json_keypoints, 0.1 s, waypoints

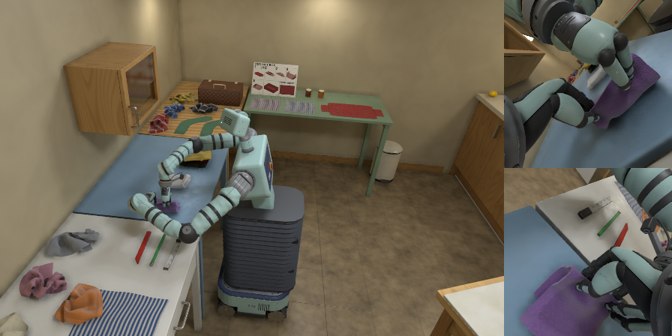R 465 187 62, 0 -30 -95, -2 95 -30, 2, tips 12 25 105, 18 39 104, 3 40 106. L 543 187 62, 1 -39 -92, -2 92 -39, 2, tips 13 -27 105, 18 -42 105, 4 -42 106. Base. Camera -58 1586 1227, 6 -84 -54, -99 -11 5
{"right": {"points": [464.2, 222.9, 176.8, 464.9, 176.1, 65.8, 464.4, 197.0, 59.1], "thumb": [12.3, 25.1, 104.5], "index": [17.8, 38.8, 104.3], "middle": [2.7, 40.4, 105.9]}, "left": {"points": [542.2, 233.1, 172.3, 542.6, 197.0, 57.3, 543.1, 176.3, 66.0], "thumb": [13.3, -26.7, 104.8], "index": [18.0, -41.6, 105.4], "middle": [3.7, -41.9, 106.3]}, "base": [0.0, 0.0, 0.000]}

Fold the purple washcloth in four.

{"right": {"points": [463.3, 238.9, 162.6, 464.2, 194.1, 50.8, 463.8, 213.3, 45.0], "thumb": [18.2, 63.4, 84.3], "index": [13.7, 14.8, 89.4], "middle": [5.4, 25.6, 96.6]}, "left": {"points": [542.0, 252.9, 156.7, 542.8, 212.6, 43.3, 543.1, 194.3, 51.5], "thumb": [18.2, -66.6, 82.8], "index": [14.0, -15.3, 89.2], "middle": [4.5, -26.2, 96.7]}, "base": [0.3, 0.1, 0.000]}
